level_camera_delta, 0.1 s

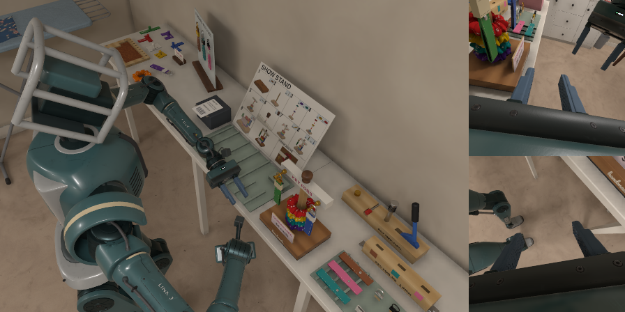R -10 1059 605, -6 86 51, 99 0 13, 78. L 8 1024 785, 54 35 -77, -82 1 -58, 40. Base. Camera 1932, 0 72 69, 100 1 0

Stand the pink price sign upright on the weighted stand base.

R500500500 L491492501500500500510 B500500500
